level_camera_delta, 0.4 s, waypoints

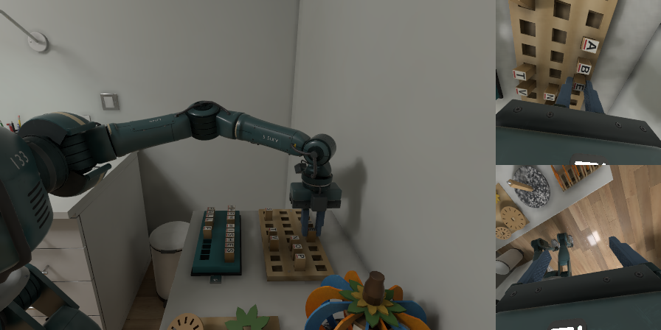R -208 142 -50, 0 100 0, -22 0 -97, 110. L 161 402 591, 0 100 -1, 100 0 3, 23. Base. Camera 432, 0 36 93, 100 -1 0

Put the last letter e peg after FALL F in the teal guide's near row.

L500496500500500500487
